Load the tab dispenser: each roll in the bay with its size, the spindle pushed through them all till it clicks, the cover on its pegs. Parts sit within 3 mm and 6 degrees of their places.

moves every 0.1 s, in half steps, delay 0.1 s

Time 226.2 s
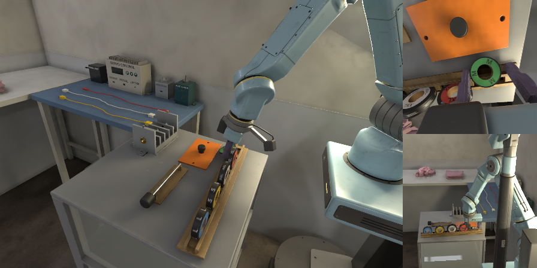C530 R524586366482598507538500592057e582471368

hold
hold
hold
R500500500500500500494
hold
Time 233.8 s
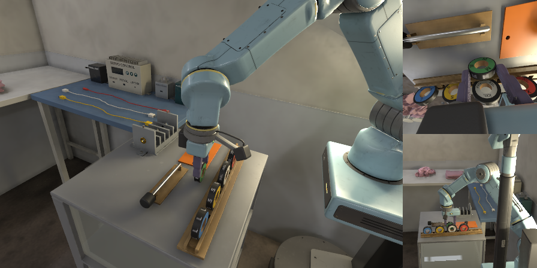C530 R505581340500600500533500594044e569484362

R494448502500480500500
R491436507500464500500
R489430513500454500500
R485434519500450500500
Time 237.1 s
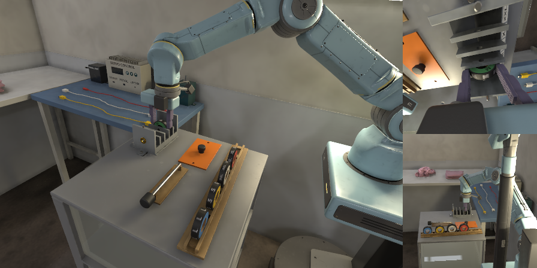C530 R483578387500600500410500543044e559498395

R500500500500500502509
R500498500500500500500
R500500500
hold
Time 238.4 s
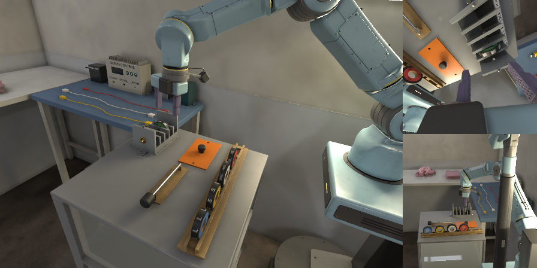C530 R489565383500600500430500571064e566487391

R556502449500554498500
R556504447500552498500
R558506445500554500500
R558504447500554500500
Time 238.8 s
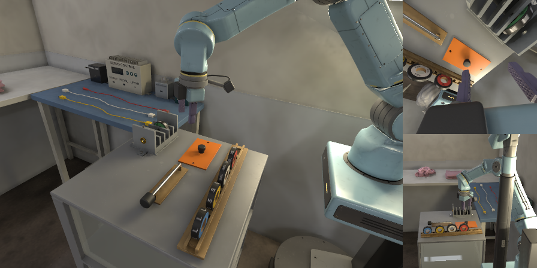C530 R501566372500600500463500593064e574478383

R556504451500552500500
R556504451500552500500
R556506449500554498500
R554506451500552498500
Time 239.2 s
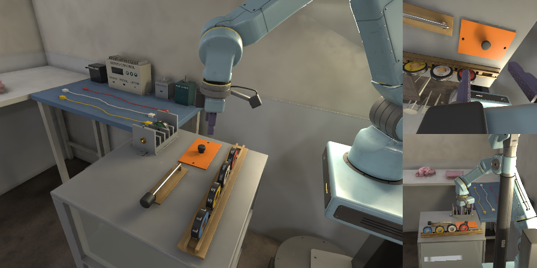C530 R514567361499600500502500600064e581472375

R547508458500546500500
R537510467500538500500
R522518480500522500500
R509522491
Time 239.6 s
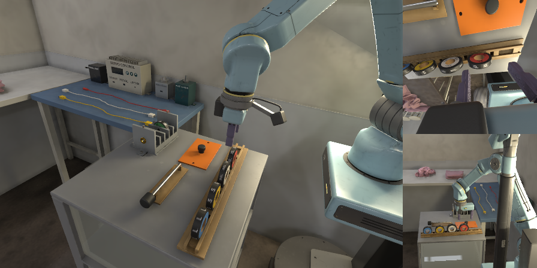C530 R524568352500600500536500593064e587468369

R502514498
R500504500
hold
R500500500
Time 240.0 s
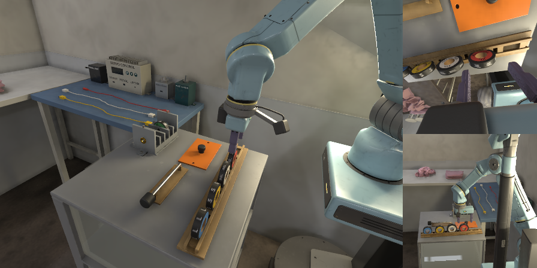C530 R525571351500600500539500592064e586469367

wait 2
R498518500
R496534500
R496536500500498498500
R498528498
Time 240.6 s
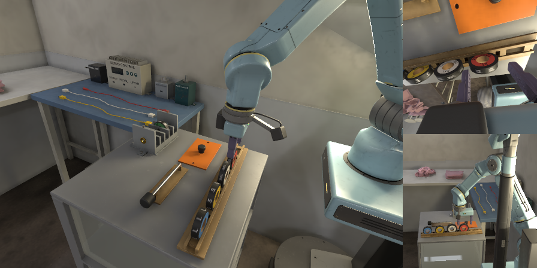C530 R524576351500600500538500592064e584470367

R498514498500500500500
hold
hold
R500500502500500500485
hold
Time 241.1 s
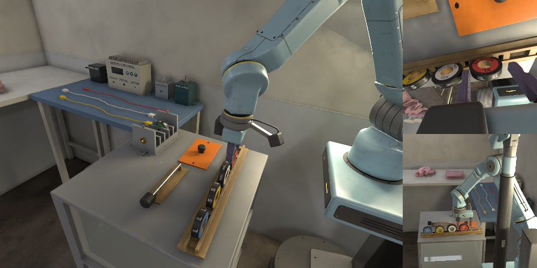C530 R524579350500600500538500592064e582472367

R500500500
hold
hold
hold
R500500500500500500494
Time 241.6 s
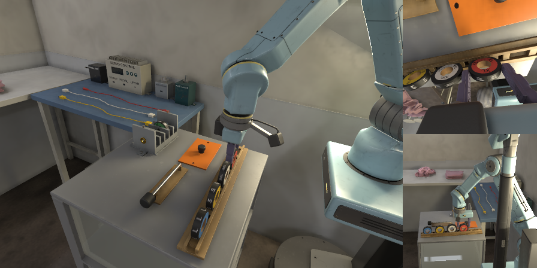C530 R524579350500600500538500592053e582472367

hold
hold
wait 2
R500484500500498500500
R498464500500494500500
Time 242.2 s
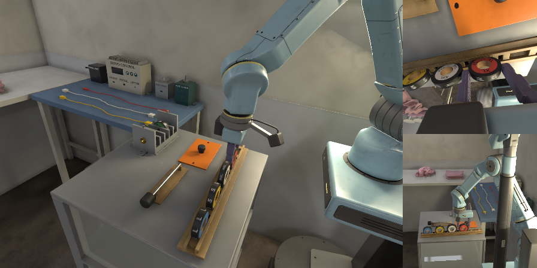C530 R524579350500600500538500592053e582472367

R494446500500478500500
R488440503500462500500
R483434509500452500500
R477438516500448500500
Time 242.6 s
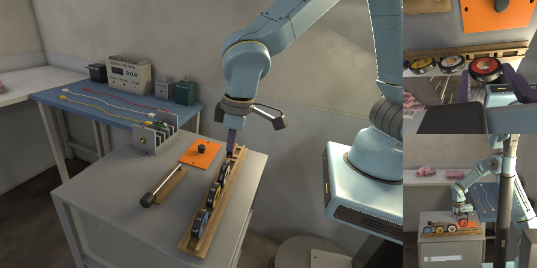C530 R523568351500600500523500597053e586469369

R466456521500448500500
R452472526500446500500
R438488533500446500500
R433496540500448500500
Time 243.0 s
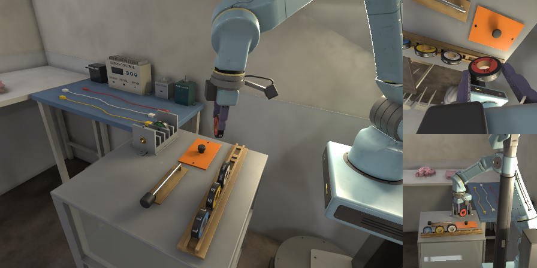C530 R515558355500600500483500599053e585469374

R431500544500446500500
R433500544500446500500
R433500542500448500500
R429500540500446500500
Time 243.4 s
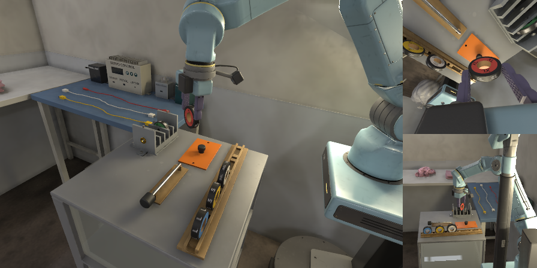C530 R501557364500600500446500584053e575477380

R429502540500446502500
R433504538498448502500
R442510533500456500500
R452516526500466500500
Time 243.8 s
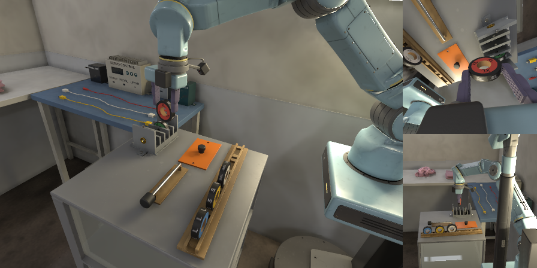C530 R486557372500600500418500557053e564488386

R471520514500482500500
R487522507
R494514502
hold
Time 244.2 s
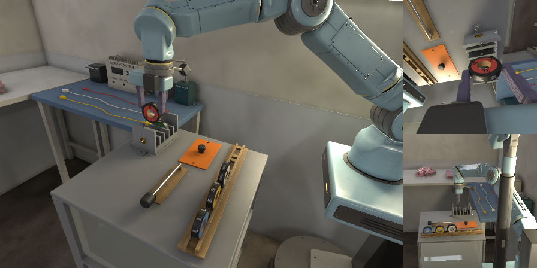C530 R479562376500600500410500543053e558496387

hold
hold
hold
R500514500
R498530500500498502500
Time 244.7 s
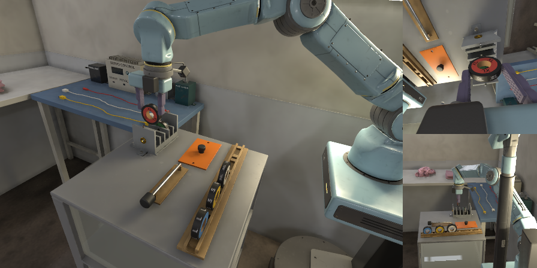C530 R479562376500600500410500543053e558497387

R498546500
R500550500
R500548500
R500538500
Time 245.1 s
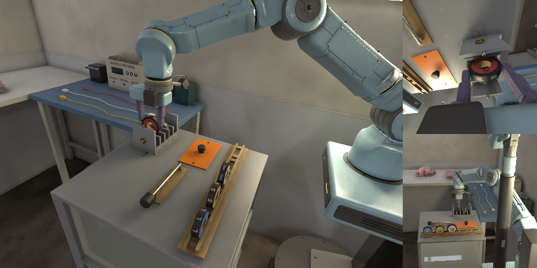C530 R478572376500600500409500542053e557499388

R502528502
R500518502
R500508500
R500504498500500500515
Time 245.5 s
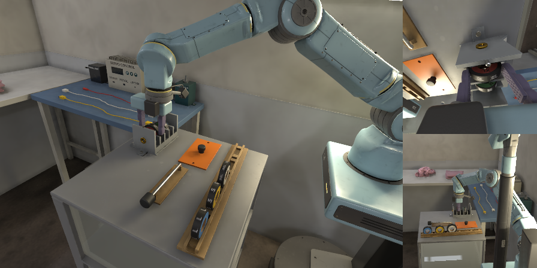C530 R479578377499600500410499543053e556501388

R500500500500500500509
hold
hold
hold
hold
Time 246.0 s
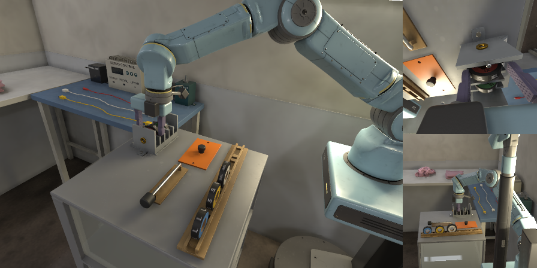C530 R479578376500600500410499543062e555501388

R500482500
R502462498500504500500
R509446493500522500500e516474499
R521444486500540500505
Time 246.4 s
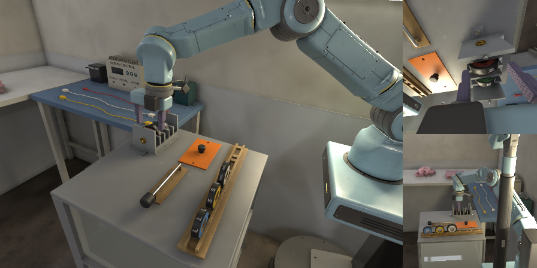C530 R479572376500600500411500545062e556500388

R534460473500550500500
R543478456500552500500
R548494446500552498500
R551500442500552498500
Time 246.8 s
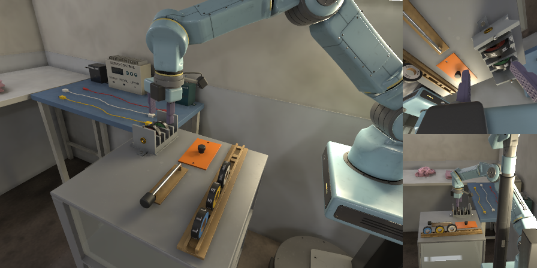C530 R487565369499600500433499574067e562490385

R553504440500554500500
R553504442500552500500
R552506444500554500500
R551504442500554500500
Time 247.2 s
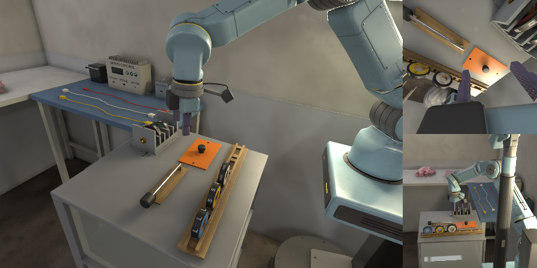C530 R498566357500600500467500595067e569482377

R551504442500554500500
R550502444500552500500
R549504442500552500500
R547504442500550498500
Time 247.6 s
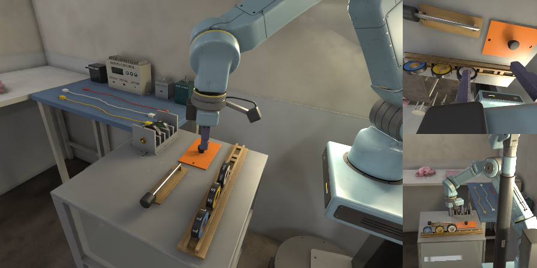C530 R509567344499600500507500600067e576476369

R542506450500546498500
R533510465500536500500
R522516478500522500500
R509518489
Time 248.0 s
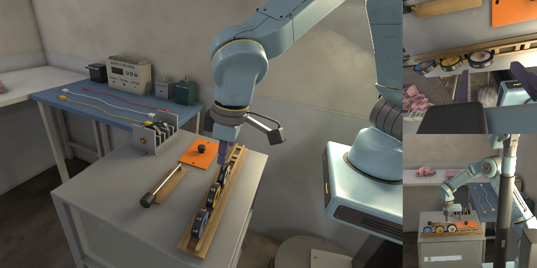C530 R517569335500600500537500593067e581473361

R502514498
hold
R500500500
hold
hold
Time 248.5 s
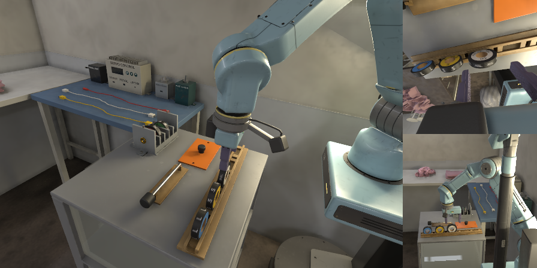C530 R518571334500600500538500592067e580474360

hold
R498518498
R496534496
R498536498
R500528500
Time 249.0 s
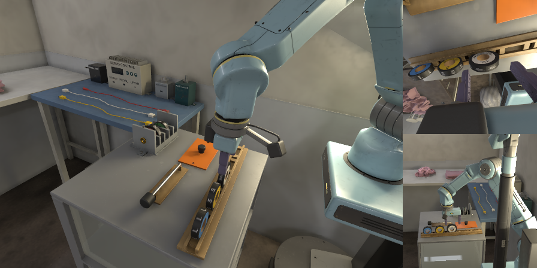C530 R518574333500600500538500592067e579476359

R500514500
hold
hold
R502500500500500500484
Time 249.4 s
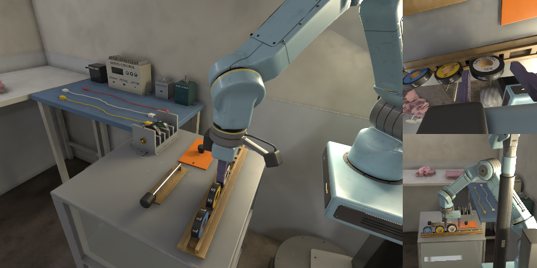C530 R517578333500600500538500592067e577477359

hold
hold
hold
hold
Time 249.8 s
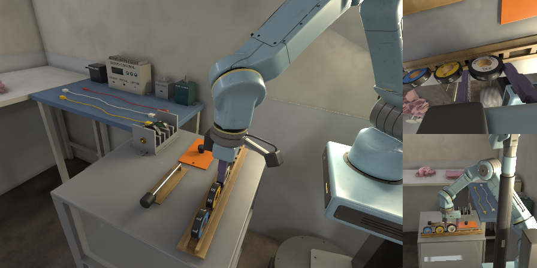C530 R518578333500600500538500592056e577477359

R500500500500500500494
hold
hold
R498484500500498500500
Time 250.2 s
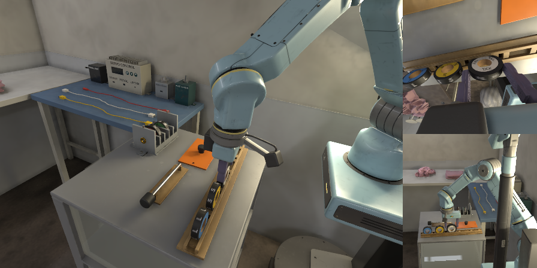C530 R518578333500600500538500592055e577477359

R498464500500494500500
R496446502500480500500
R490434505500462500500
R481430512500452500500
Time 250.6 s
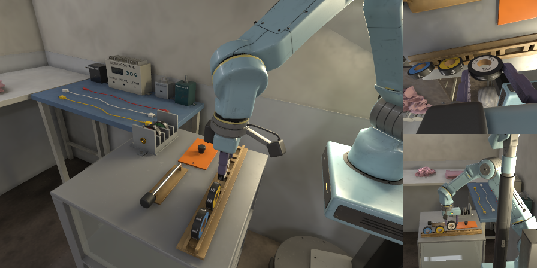C530 R517572333500600500532500595055e579475360

R476436520500448500500
R466456531500448500500
R455476542500448500500
R446492553500448500500
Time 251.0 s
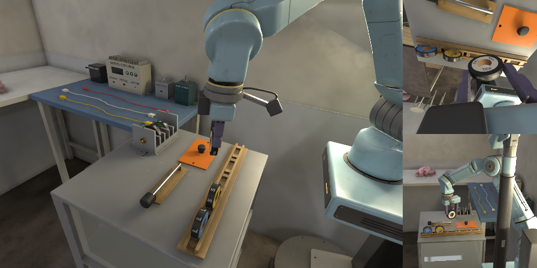C530 R512558338500600500494500600055e581473366

R441498559500446500500
R439500561500446500500
R441502559500446500500
R441500559500446500500
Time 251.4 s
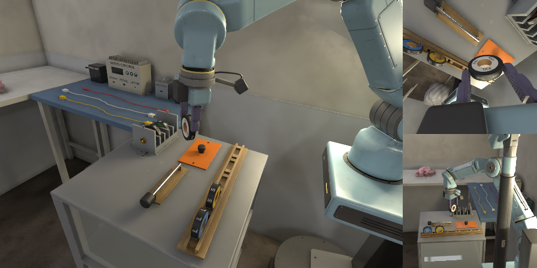C530 R500557350500600500456500590055e573479373

R441500561500448500500
R441500559498448500500
R442502557500450500500
R448502550500454502500
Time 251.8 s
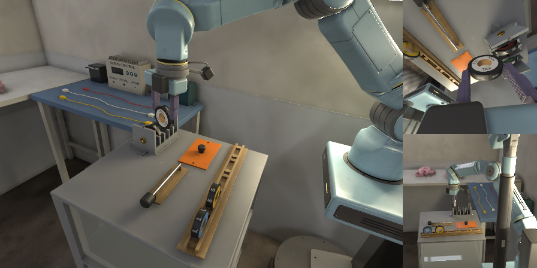C530 R487557363500600500425500566055e564488381

R461506535500464502500
R474510522500480500500
R483514513500492500500
R493510507
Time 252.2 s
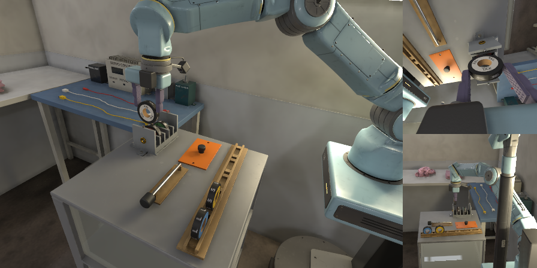C530 R478558371500600500410500544055e558497384

R498502502
hold
hold
hold
R498516500
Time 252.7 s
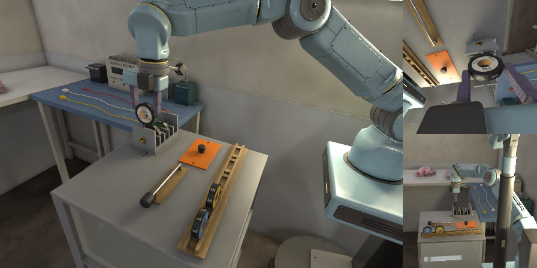C530 R477560372500600500410500543055e557498384

R498532500
R498548500
R498556500
R500554500
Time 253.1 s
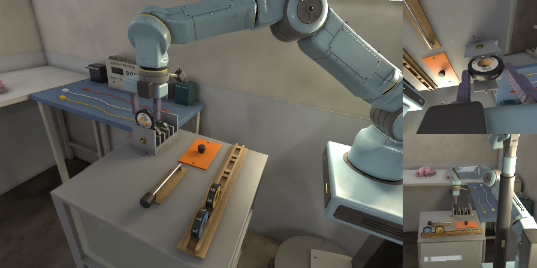C530 R476566372500600500410500543055e556500385

R502542498
R502530498
R500524500
hold
